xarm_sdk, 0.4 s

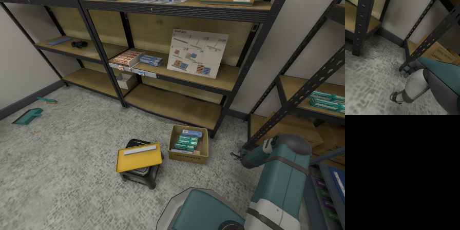R 610 1 211, 9 11 -99, 98 -18 7, 58, tips 15 11 124, 21 83 125, 4 84 126. Base. Head 35 49. Camera 4 219 1129, 54 38 -75, 58 -81 0
arm.set_servo_cartesian([610.1, 1.2, 210.8, 175.9, -7.1, 79.9])
arm.set_gripper_position(512)
arm.move_thumb(15.1, 10.5, 124.4)
arm.move_index(21.1, 83.1, 125.0)
arm.move_middle(4.4, 83.6, 125.5)
base.move(0.0, 0.0, 0.0)
head.move(35.4, 48.6)

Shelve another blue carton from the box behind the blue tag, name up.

arm.set_servo_cartesian([610.7, 0.1, 210.7, 175.9, -7.2, 79.9])
arm.set_gripper_position(514)
arm.move_thumb(15.2, 10.2, 124.4)
arm.move_index(21.0, 83.3, 125.0)
arm.move_middle(4.5, 83.8, 125.6)
base.move(0.0, 0.0, 1.2)
